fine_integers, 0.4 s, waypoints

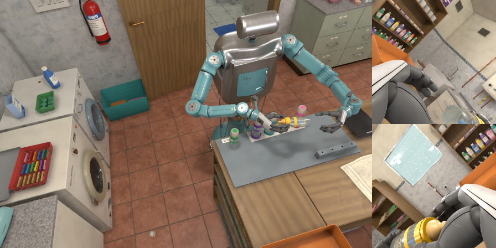R 560 -32 1141, 29 96 -1, 96 -29 0, 39, tips 16 19 124, 21 73 125, 4 73 125. L 610 126 1142, -29 -96 0, -96 29 0, 66, tips 15 -7 124, 21 -87 125, 4 -87 125. Base. Camera 1177 -623 2063, -64 10 -76, 26 96 -9
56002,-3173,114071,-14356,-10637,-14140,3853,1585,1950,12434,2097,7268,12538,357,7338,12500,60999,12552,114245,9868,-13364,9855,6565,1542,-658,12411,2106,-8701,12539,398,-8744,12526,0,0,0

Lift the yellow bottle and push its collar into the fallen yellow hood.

56072,-3248,114255,-14211,-10524,-14288,2356,1798,4055,11995,2038,5893,12239,398,6589,12307,59192,7012,113813,9799,-13244,9886,6603,1549,-713,12386,2102,-8723,12538,398,-8644,12526,-19,-19,-3
